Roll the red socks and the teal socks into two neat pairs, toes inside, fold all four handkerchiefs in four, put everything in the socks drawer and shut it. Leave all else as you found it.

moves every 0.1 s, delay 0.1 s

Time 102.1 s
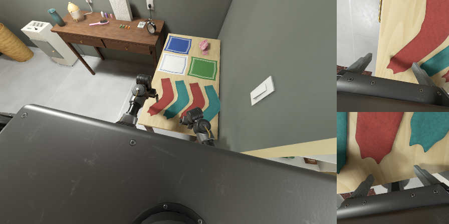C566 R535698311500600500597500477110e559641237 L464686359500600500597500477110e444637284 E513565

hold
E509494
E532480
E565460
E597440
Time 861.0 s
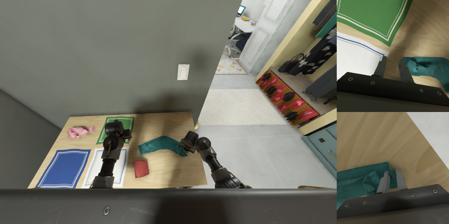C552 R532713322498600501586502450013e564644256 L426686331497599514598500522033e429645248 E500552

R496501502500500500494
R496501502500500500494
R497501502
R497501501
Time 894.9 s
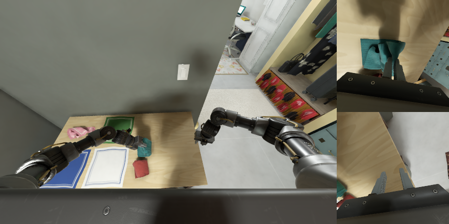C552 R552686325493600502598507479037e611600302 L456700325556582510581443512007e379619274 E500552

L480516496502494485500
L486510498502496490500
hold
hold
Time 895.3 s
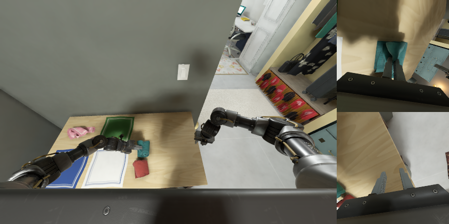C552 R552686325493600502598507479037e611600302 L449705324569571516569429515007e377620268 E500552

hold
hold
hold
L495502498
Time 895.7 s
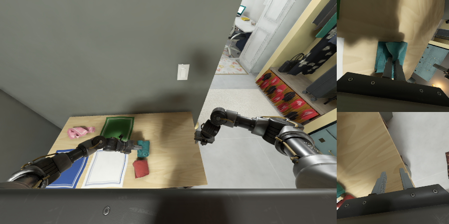C552 R552686325493600502597507479037e611600302 L449705324569571516569429515007e377620268 E500552

L490503497
L486504497
L487503497500500501513
L489502497499500505500
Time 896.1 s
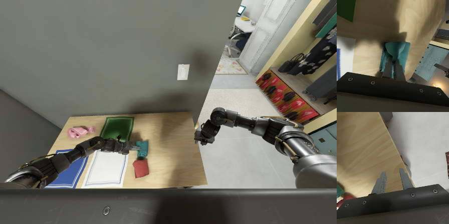C552 R552686325493600502598507479037e611600302 L444707323569571516569430515013e375619267 E500552

L492500498498500509517
L493498499497500513500
L492498498496500515500
L492499498496500515500
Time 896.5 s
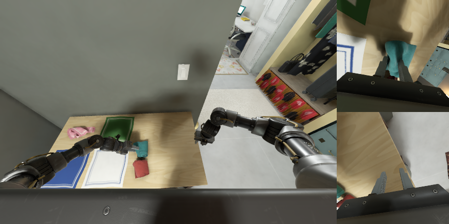C552 R552686325493600502598507479037e611600302 L440706322556582513580443518030e374617268 E500552

L492499498497500513500
L492499498497500512500
L492500498497500513503e502495513
L493500499497500513500
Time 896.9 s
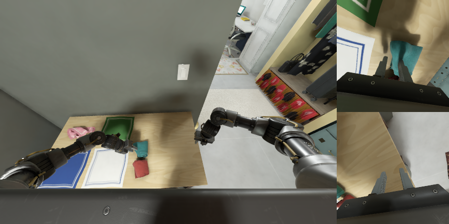C552 R552686325493600502598507479037e611600302 L437706321539592509589460520030e374615272 E500552

L493498499497500512506
L492490498497500511500
L491481497498500510503
L491477497498500510500
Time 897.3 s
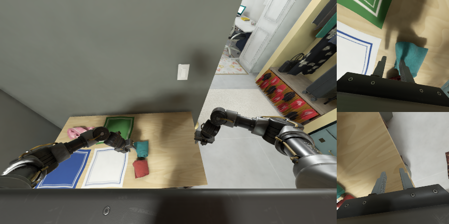C552 R552686325493600502598507479037e611600302 L434702320524597506595476522039e375613277 E500552

L491477498498500509500
L495486499498500506500
L498495499
hold
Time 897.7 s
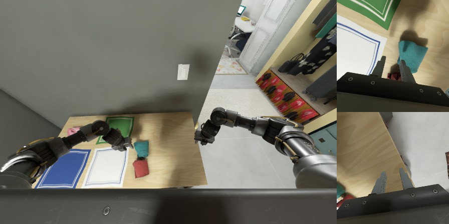C552 R552686325493600502597507479037e611600302 L431696320515599504596485522039e375610280 E500552

L500500500
hold
hold
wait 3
R503498498500494499500 L498497499500508500500
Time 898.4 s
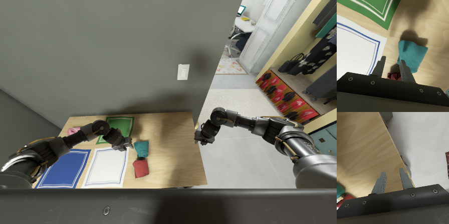C552 R552686325493600502598507479037e611600302 L431696320515599504596485522039e375610281 E500552

R505497496501488499500 L497494497501515501500
R506496496501485500500e506489503 L497492497501518501500
R506496495500485500500e506486505 L498492497501518501500
R507496496500486499500e505488504 L497493497501518501500
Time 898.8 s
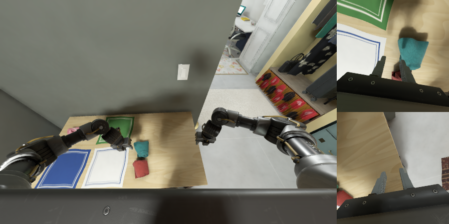C552 R554684324493600501600507496037e613597303 L430693319515599502599485502039e374608282 E500552

R507496495500486499500e505493501 L497493496501518501500
R506496495500485499500e506494500 L497493497501518501500
R506495495501485500500 L497493497501517502500
R506496496501486500500 L497493497501517502500
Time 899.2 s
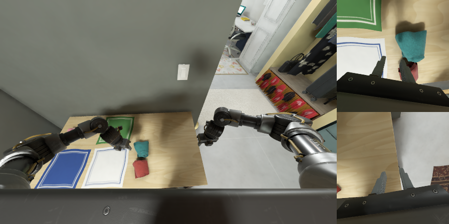C552 R557683322494600500598506517037e616594303 L429691318513599500596487476039e373605284 E500552

R507496495500486499500 L498492497501518501497e496489507
R507496495500485499500 L498493497501518501500e495485510
R506496496500486499500 L497493497501518501500e496485510
R506496496500486499500 L497493497501517501500e496488507
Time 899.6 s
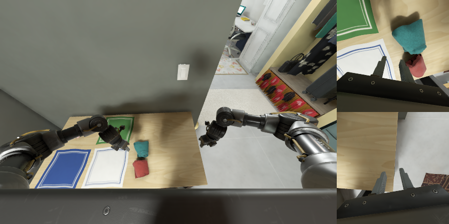C552 R559681319495600500592505538037e618592303 L428688316511599498587490451036e371600287 E500552

R506496496500486499500e505491502 L497493497501517501500e497491505
R506496495500485500500e505490502 L497493497501518501500e498490507
R506496495501485500497 L497492497501518502500e497487508
R507496495501486499500 L497493497501517502500e498489507
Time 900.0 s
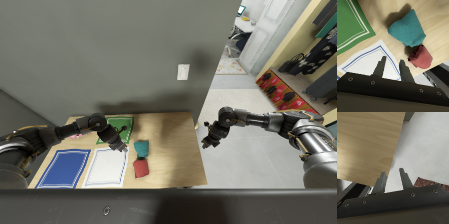C552 R562679318496600499582504556037e620589303 L427684315509600498571492430036e370596290 E500552

R507496495500486499500 L498493497501518501500
R507496495500486499500 L497493497501518501500
R506496496500485499500 L497493497501518501500e498490505
R506496496500485500500 L497493497501517501500e499486508
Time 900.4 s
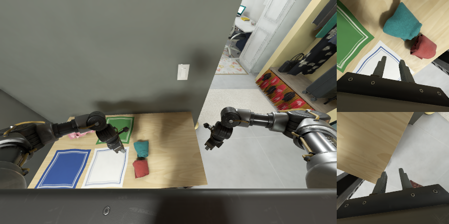C552 R565678316497600499569503572034e622587302 L425682314506600497551495414036e369592292 E500552

R506496496500486500500 L497493497501517501500
R506496495501486499500 L497493498501518502500
R506496495501485499500 L497492498501518502500e499490506
R506496495500485499500 L498492497501518501500e499486508
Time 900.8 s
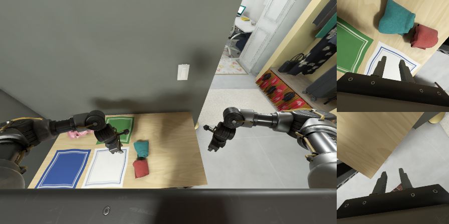C552 R567676314498600500552501586034e624585301 L424679313504600498527497404036e369588294 E500552

R506496495500486499500 L497493497501518501497e499488506
R507496496500486500500 L497493497501518501500
R507496496500486500500e506491499 L497493498501517501500
R506496495501485499500e504491501 L497493498501517501500e499491504
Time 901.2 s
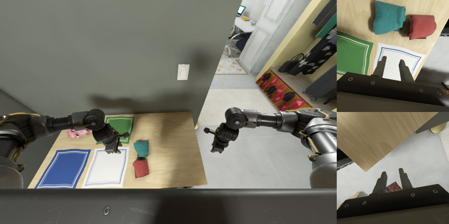C552 R570674312499600499533501594034e626583300 L423675312502600499501499400033e368584295 E500552

R505496496501486499500 L497493497501517502500e500487507
R504498498500492500500 L498495498501510501500e500490505
hold
L500500500500501500500
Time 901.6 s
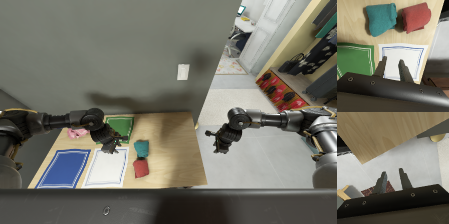C552 R572673311499600500518500598034e627581300 L422673311500600500483500402033e368580297 E500552

hold
L500500500500500500500
hold
hold
B499500495
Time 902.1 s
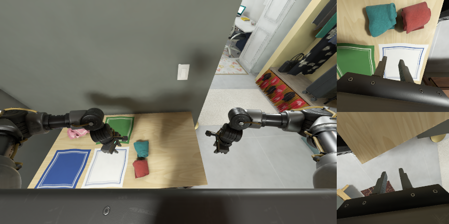C552 R572673311499600500518500598034e627581300 L422673311500600500482500402033e368580297 E500552

B499500486
B498500475
R501500499 B496500466
R502500499 L502500500 B495500458
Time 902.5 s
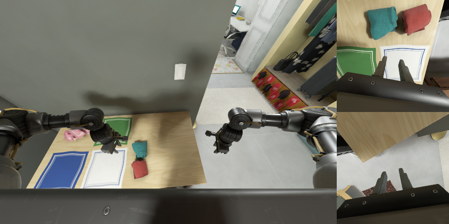C552 R572673311499600500518500598034e629581298 L422673311500600500482500402033e369580299 E500552

B495500450
L501500500 B494500442
B493500435
B492500429
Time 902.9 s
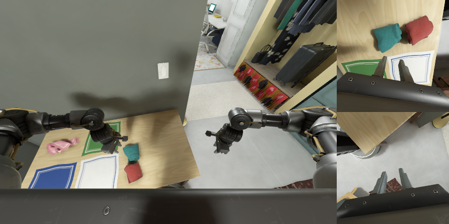C552 R572673311499600500518500598034e630581296 L422673311500600500482500402033e370580301 E500552

R501500499 L501499500 B492501426
B492501423
B492501421
B491501420
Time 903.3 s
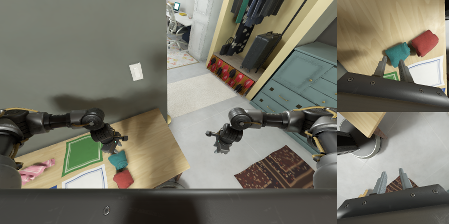C552 R572673311499600500518500598034e630581295 L422673311500600500482500402033e371580301 E500552

B491501422
B492501423
R500499499 B492501427
B492501431
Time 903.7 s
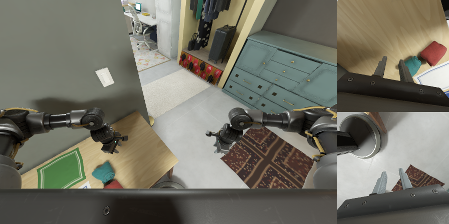C552 R572673311499600500518500598034e628581300 L422673311500600500482500402033e368580298 E500552

B493500436
B494500443
B495500451
B496500458
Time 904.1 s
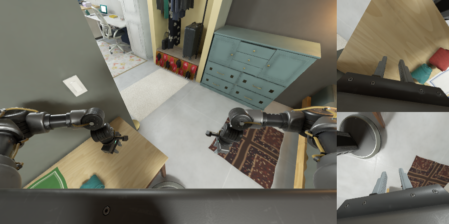C552 R572673311499600500518500598034e627581300 L422673311500600500482500402033e368580298 E500552

R499500501 L499500499 B497500468
B498500477
B499500487
R498500500 L498500500 B497500496
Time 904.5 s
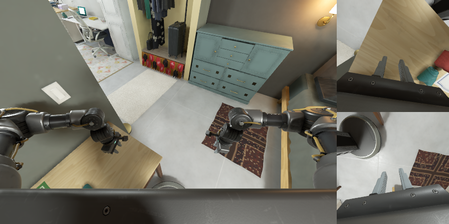C552 R572673311499600500518500598034e627581300 L422673311500600500482500402033e368580298 E500552

B490500500
R499499499 L499500499 B479500501
B467500501
B457500501
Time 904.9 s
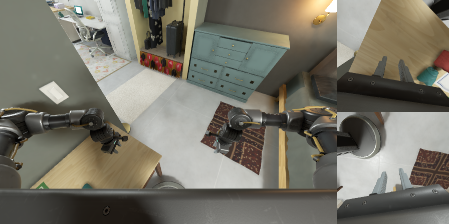C553 R572673310499600499518501598034e627581296 L422674310500600499482500402033e368580293 E500552

B448500501
B442500501
B438500501
B436500501
